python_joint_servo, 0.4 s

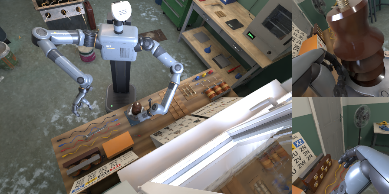R joints 110 82 -112 123 -131 63 -29, 578 -214 324, 55 34 -76, 52 -86 0, 72, tips 17 2 124, 28 91 125, 6 91 124, -13 40 66. L joints 50 65 -73 79 -55 46 122, 540 182 117, -18 -9 -98, -48 88 1, 4, tips 19 -31 108, 25 -58 110, 6 -45 63, -14 -43 56. Torso joints 743. Base. Camera 987 66 1344, -46 13 -88, 4 99 12
right.servo_j([1.928, 1.437, -1.947, 2.149, -2.295, 1.103, -0.500])
right.gripper.move(0.072)
right.move_thumb(0.017, 0.002, 0.124)
right.move_index(0.028, 0.091, 0.125)
right.move_middle(0.006, 0.091, 0.124)
right.move_ring(-0.013, 0.040, 0.066)
left.servo_j([0.866, 1.143, -1.282, 1.386, -0.958, 0.798, 2.125])
left.gripper.move(0.004)
left.move_thumb(0.019, -0.031, 0.108)
left.move_index(0.025, -0.058, 0.110)
left.move_middle(0.006, -0.045, 0.063)
left.move_ring(-0.014, -0.043, 0.056)
torso.move(0.743)
base.move(0.000, 0.000, 0.000)

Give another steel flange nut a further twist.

right.servo_j([1.928, 1.433, -1.946, 2.147, -2.294, 1.103, -0.500])
right.move_thumb(0.017, 0.003, 0.124)
right.move_index(0.027, 0.091, 0.125)
left.servo_j([0.886, 1.084, -1.276, 1.295, -0.936, 0.923, 1.976])
left.gripper.move(0.000)
left.move_thumb(0.021, -0.052, 0.096)
left.move_index(0.023, -0.037, 0.095)
left.move_ring(-0.013, -0.043, 0.056)
